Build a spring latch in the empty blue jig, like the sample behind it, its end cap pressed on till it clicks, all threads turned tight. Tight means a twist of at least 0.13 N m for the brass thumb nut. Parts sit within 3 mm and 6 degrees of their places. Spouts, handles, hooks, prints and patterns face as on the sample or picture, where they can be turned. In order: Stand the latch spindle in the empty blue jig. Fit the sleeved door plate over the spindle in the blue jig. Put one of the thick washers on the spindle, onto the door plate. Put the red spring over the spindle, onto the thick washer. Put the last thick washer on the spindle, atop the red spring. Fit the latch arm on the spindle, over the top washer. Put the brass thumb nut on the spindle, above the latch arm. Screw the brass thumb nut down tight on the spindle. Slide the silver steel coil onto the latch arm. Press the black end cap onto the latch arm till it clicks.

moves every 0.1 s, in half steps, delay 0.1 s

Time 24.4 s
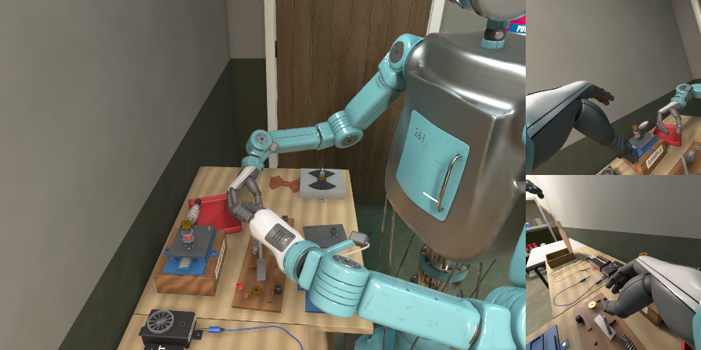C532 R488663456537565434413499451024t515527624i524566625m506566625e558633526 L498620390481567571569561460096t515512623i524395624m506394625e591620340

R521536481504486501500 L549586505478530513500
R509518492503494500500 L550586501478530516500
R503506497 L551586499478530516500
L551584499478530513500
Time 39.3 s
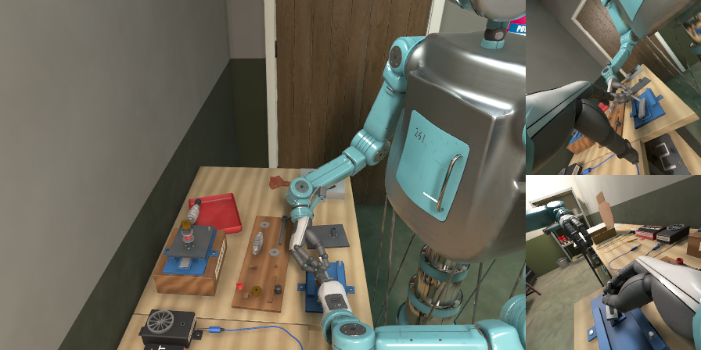C532 R532682432561552440426509433001t516537624i523552625m506554624e578643518 L528670388495590544512544411096t515512623i524395624m506394625e599627342

R513498500500496524500
R511500502502496525500
R511500502503496524500t497512496
R510500501502496523500
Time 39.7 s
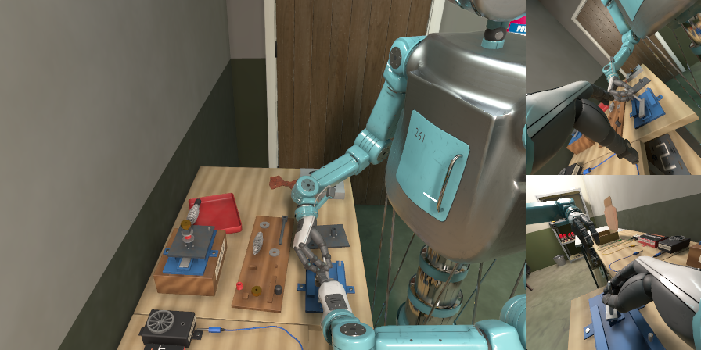C532 R534683432553563443428497431001t516538624i523553625m506555624e581643520 L528670388495590544512544411096t515512623i524395624m506394625e599627342

R507502501500498516500
R504504501501498508500t497513495
Rt497515494i499495498m500493497
Rt497516493i499494498
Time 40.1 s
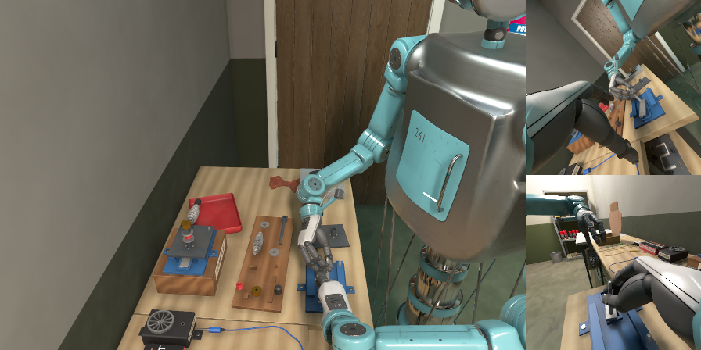C532 R535683432547568444430490429001t516538624i523553625m506555624e583643521 L529670388495590544512544411096t515512623i524395624m506394625e599627342

R500502500500500500500m500492497
hold
hold
Rt498508497i499497499m499496498
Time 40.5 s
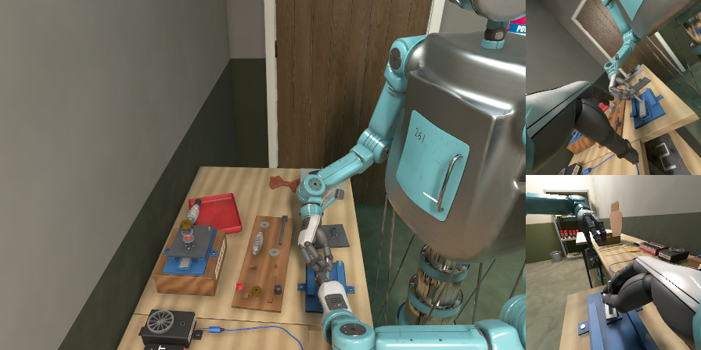C532 R535683432547568444430490429000t516538623i524552625m507555625e583643521 L529670388495590544512544411096t515512623i524395624m506394625e599627342

Rt500499500i500501500m500499500
Rt500499500m500501500
Rt500498500i500502500m500502500
Rt499498500i500502500m500502500
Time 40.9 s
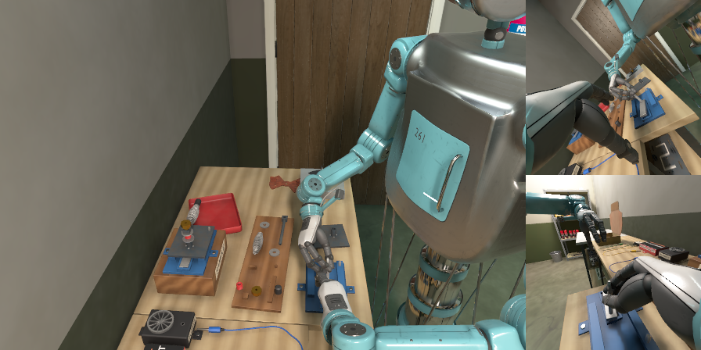C532 R535684432547568444430490429004t517536624i524554625m507556625e583643521 L528670388495590544512544411096t515512623i524395624m506394625e599627342

Rt499498500i500503500m500503500
Rt499492500i501511500m500508500
Ri500510500
hold
